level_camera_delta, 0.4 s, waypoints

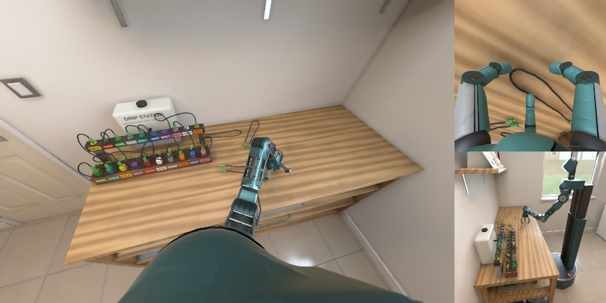R 207 677 427, 1 100 5, -98 2 -20, 75, tips 0 -45 152, 40 23 152, -39 23 151. Base. Camera 709, 0 77 64, 100 0 0

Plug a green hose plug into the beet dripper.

R500471500500500500501t500499500i500500500m499500501 B499500500
